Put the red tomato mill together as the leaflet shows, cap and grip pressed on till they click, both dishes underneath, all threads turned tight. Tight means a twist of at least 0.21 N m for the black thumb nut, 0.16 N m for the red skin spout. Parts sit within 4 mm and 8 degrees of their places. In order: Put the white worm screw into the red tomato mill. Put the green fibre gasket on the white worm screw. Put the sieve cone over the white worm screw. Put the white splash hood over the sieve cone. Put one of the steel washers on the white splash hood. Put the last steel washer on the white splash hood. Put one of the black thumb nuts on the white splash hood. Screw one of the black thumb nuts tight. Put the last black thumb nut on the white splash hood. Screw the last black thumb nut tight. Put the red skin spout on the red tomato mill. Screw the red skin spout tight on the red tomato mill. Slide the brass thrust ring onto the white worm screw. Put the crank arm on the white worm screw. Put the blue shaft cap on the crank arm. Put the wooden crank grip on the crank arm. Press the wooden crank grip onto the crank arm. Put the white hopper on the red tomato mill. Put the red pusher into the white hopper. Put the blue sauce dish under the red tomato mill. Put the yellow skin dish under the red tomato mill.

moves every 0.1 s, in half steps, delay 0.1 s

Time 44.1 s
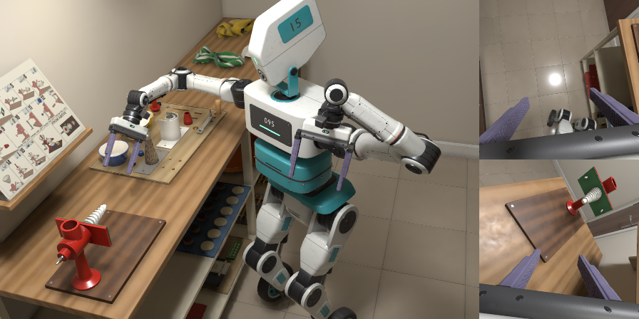C534 R376775649471568432422442475080e429744760 L539738562477596481407485534128e611720561

R524504595514524472500
R524504595515524474500
R524506595517524474500
R525506593517526476500
R525506591518526477500
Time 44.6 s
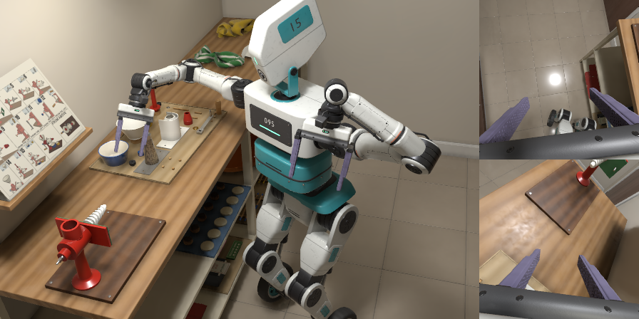C534 R382776676476583449407466488080e438741770 L539738562477596481407485535128e611720561

R526508588518526477500
R525510586520526477500e512502513
R527512584520526477500e512506511
R526514582521526479500
R525518580521526481500
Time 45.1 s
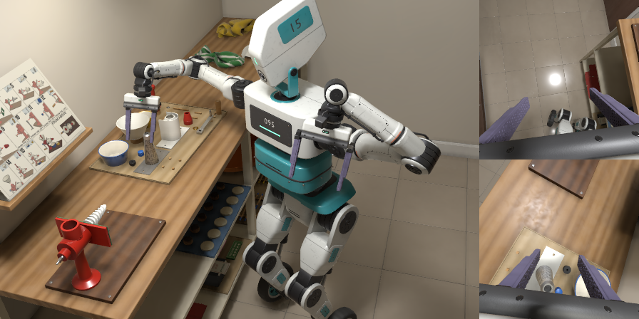C534 R389778700484594470401486509080e444741776 L539738562478596481407485535128e611720561

R525522578522526483500
R524530574524526482500
R522540564524524482500
R518556549520520485500
R510564532516514491500
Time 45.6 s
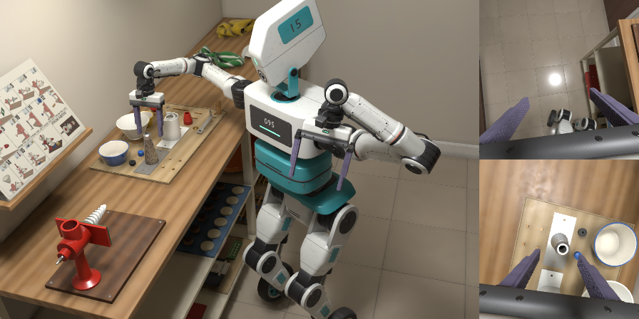C534 R396786721496600493405498532080e447740778 L539738562477595481407485535128e611720561

R507560515509508495500
R501546504
R500522500
hold
hold
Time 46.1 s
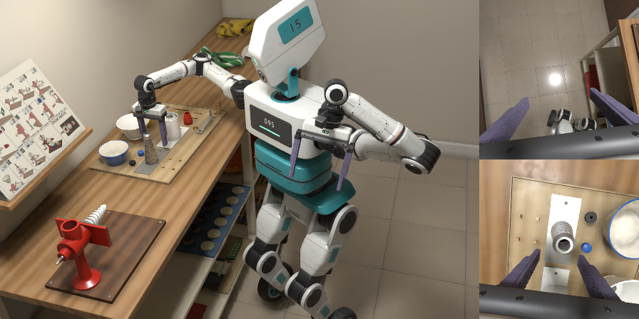C534 R397799725500600500408500538080e448739779 L539738562477595481407485535128e611720561

R499500498
hold
R499500498
R499500498
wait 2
R500520500
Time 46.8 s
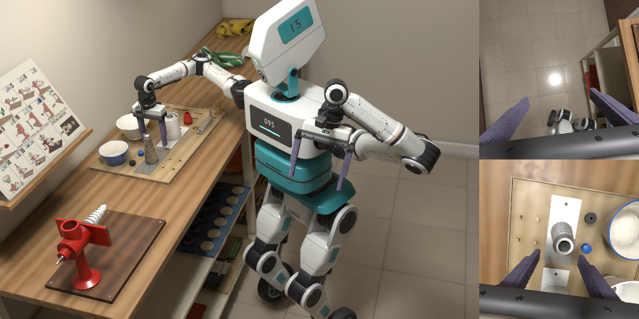C534 R397799725500600500408500538080e448740779 L539738562477595481407485535128e611720561

R500538500499498503500
R501548502e506508506
R501552502500500500500e500508500
R497548499
R500542500
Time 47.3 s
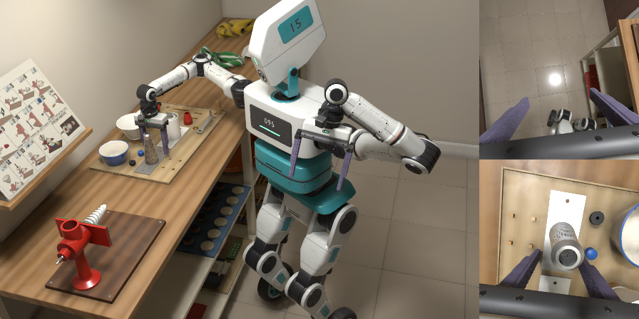C534 R397810725500600500407500538080e449740779 L539738562477595481407485535128e611720561

R500524500
hold
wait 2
R500504500501500502460
R500504500501500502460
R500506500500500500460
